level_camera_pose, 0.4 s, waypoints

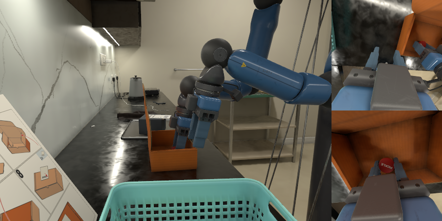R 37 279 743, -21 98 -2, -12 0 99, 40. L 79 186 579, -20 98 8, -11 -10 99, 44. Base. Camera 1167, 0 18 98, 100 1 0
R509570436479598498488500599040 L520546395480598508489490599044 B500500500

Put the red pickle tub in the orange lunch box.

R509570436479598498488500599055
